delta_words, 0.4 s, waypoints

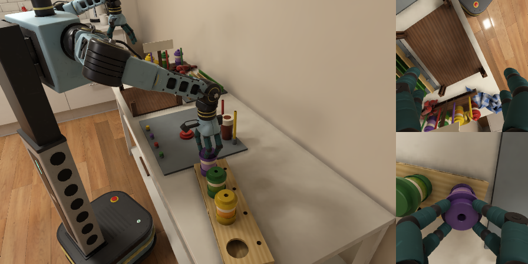R 9 567 743, 0 100 0, -42 0 91, 28, tips 19 -23 130, 19 22 130, -19 23 130, -19 -23 130. L -408 360 1414, 0 100 5, -100 0 8, 112, tips 19 66 131, 19 -66 131, -19 -66 131, -19 66 131. Base. Camera 707, -3 55 83, 100 5 0

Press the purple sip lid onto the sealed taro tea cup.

R left 1 up 6 away 1 tipaway 0 close 15t499515496i501478491m501476490r501523491 L left 2 tipaway 0 B500500500
